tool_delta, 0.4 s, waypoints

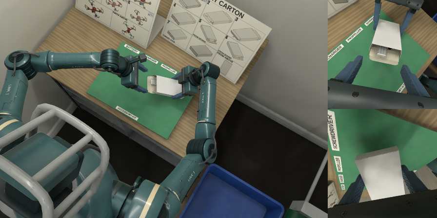R 52 1163 458, -58 81 0, 1 1 -100, 73. L -72 1085 460, 51 86 1, 2 0 -100, 80. Base. Camera 1242, 1 95 30, 100 -1 0

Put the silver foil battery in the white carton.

R501500496500493500497 L503503496500531500506 B500500500
